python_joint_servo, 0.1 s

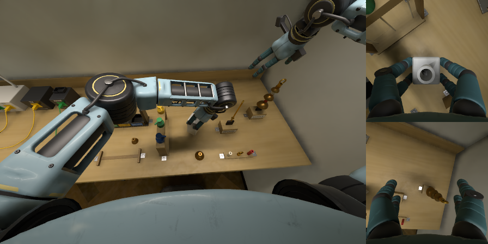R joints -45 113 55 102 -91 77 -74, 541 -379 315, 41 -12 -90, 22 -95 23, 112, tips 19 -66 131, 19 66 131, -19 66 131, -19 -66 131. L joints 87 -15 -103 71 -103 94 50, 432 -87 115, 22 31 -93, 81 -59 0, 45, tips 19 29 131, 19 -32 131, -19 -32 131, -19 29 131. Torso joints 736. Base. Camera 123 -8 602, 53 -4 -85, -7 -100 0
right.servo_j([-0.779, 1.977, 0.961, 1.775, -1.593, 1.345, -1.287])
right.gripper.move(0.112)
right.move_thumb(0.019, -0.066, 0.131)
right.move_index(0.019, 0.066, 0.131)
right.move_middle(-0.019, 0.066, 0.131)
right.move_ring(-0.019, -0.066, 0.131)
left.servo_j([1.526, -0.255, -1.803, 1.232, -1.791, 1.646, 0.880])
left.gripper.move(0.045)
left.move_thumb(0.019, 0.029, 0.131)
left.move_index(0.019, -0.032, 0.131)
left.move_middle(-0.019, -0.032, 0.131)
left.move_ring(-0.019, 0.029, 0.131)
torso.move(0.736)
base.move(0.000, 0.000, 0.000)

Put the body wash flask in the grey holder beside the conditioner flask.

right.servo_j([-0.778, 1.976, 0.961, 1.777, -1.594, 1.346, -1.286])
left.servo_j([1.615, -0.204, -1.737, 1.333, -1.754, 1.695, 0.817])
left.gripper.move(0.029)
left.move_thumb(0.019, 0.009, 0.124)
left.move_index(0.019, -0.001, 0.121)
left.move_middle(-0.019, -0.002, 0.121)
left.move_ring(-0.019, -0.001, 0.120)
